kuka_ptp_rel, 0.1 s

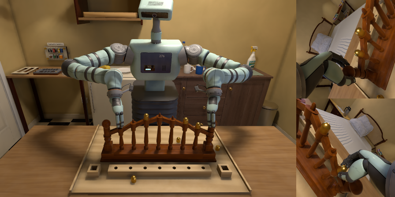R joints 69 62 -60 112 76 -83 82, 534 -173 184, 0 -1 -100, 98 17 0, 14, tips 13 25 104, 20 52 105, 5 50 105. L joints 59 64 -46 114 76 -89 63, 535 224 192, 7 19 -98, -94 34 0, 32, tips 13 -15 105, 20 -58 106, 5 -59 105. Torso joints 249. Base. Camera 1186 -63 611, -91 1 -42, 1 100 1

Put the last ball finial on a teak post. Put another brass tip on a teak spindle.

R: PTP_REL {A1 -0.08, A2 -0.12, A3 -0.05, A4 -0.10, A5 -0.18, A6 0.08, A7 -0.01}
R: GRIP(15.3)
R: SET_thumb({thumb_x -0.1, thumb_y -2.2, thumb_z 0.1})
R: SET_index({index_x 0.1, index_y 1.7, index_z 0.0})
R: SET_middle({middle_x 0.0, middle_y 1.2, middle_z 0.1})
L: PTP_REL {A1 -0.10, A2 -0.03, A3 -0.03, A4 -0.03, A5 -0.15, A6 0.10, A7 -0.04}
L: GRIP(32.9)
L: SET_thumb({thumb_x 0.0, thumb_y 2.2, thumb_z 0.1})
L: SET_index({index_x 0.0, index_y -1.1, index_z 0.1})
L: SET_middle({middle_x 0.0, middle_y -1.3, middle_z 0.1})
